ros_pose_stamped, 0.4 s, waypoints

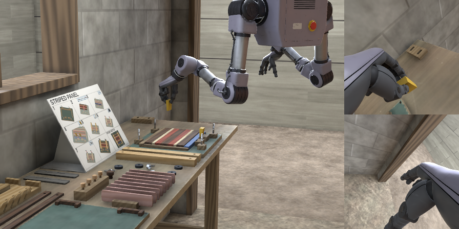R 480 -340 237, 0 0 -100, 100 0 0, 96, tips 15 -12 123, 26 105 124, 5 106 125, -16 106 122, -40 102 103. L 451 327 151, 8 -5 -100, -91 -42 -5, 9, tips 15 -35 124, 22 -59 125, 5 -59 124, -12 -43 56, -28 -40 51. Base. Camera -1678 1656 597, 83 -52 -20, -53 -85 1
right_pose: {position: {x: 0.4799, y: -0.3395, z: 0.2369}, orientation: {x: -0.707, y: -0.707, z: -0.001, w: 0.001}}
right_gripper: {position: 0.0960}
right_thumb: {thumb_x: 0.0150, thumb_y: -0.0121, thumb_z: 0.1231}
right_index: {index_x: 0.0259, index_y: 0.1055, index_z: 0.1244}
right_middle: {middle_x: 0.0050, middle_y: 0.1063, middle_z: 0.1253}
right_ring: {ring_x: -0.0161, ring_y: 0.1062, ring_z: 0.1217}
right_little: {little_x: -0.0397, little_y: 0.1020, little_z: 0.1032}
left_pose: {position: {x: 0.4508, y: 0.3268, z: 0.1510}, orientation: {x: -0.841, y: 0.539, z: -0.044, w: 0.001}}
left_gripper: {position: 0.0092}
left_thumb: {thumb_x: 0.0148, thumb_y: -0.0351, thumb_z: 0.1236}
left_index: {index_x: 0.0216, index_y: -0.0594, index_z: 0.1248}
left_middle: {middle_x: 0.0050, middle_y: -0.0592, middle_z: 0.1245}
left_ring: {ring_x: -0.0118, ring_y: -0.0426, ring_z: 0.0556}
left_little: {little_x: -0.0277, little_y: -0.0397, little_z: 0.0511}
base: {forward: 0.0000, left: 0.0000, turn_left: 0.000}

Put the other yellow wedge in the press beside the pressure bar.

right_pose: {position: {x: 0.4797, y: -0.3394, z: 0.2368}, orientation: {x: -0.707, y: -0.707, z: 0.000, w: 0.000}}
right_thumb: {thumb_x: 0.0150, thumb_y: -0.0120, thumb_z: 0.1231}
right_index: {index_x: 0.0259, index_y: 0.1054, index_z: 0.1244}
right_ring: {ring_x: -0.0161, ring_y: 0.1062, ring_z: 0.1218}
left_pose: {position: {x: 0.2878, y: 0.3318, z: 0.1427}, orientation: {x: -0.766, y: 0.639, z: -0.074, w: -0.011}}
left_gripper: {position: 0.0000}
left_thumb: {thumb_x: 0.0193, thumb_y: -0.0677, thumb_z: 0.1077}
left_index: {index_x: 0.0206, index_y: -0.0421, index_z: 0.1173}
left_middle: {middle_x: 0.0050, middle_y: -0.0439, middle_z: 0.1168}
left_ring: {ring_x: -0.0115, ring_y: -0.0419, ring_z: 0.0560}
left_little: {little_x: -0.0275, little_y: -0.0399, little_z: 0.0510}
base: {forward: 0.0001, left: 0.0000, turn_left: 0.000}
